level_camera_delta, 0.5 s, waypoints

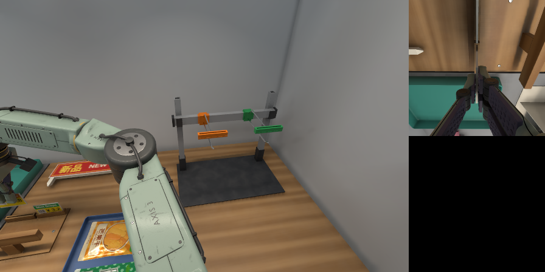R -558 436 353, -26 97 -5, 18 0 -98, 2. Base. Head 9 33. Camera 1349, 0 55 84, 100 0 0

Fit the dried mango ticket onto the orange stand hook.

R665398519503500505498 B500500500 E501500
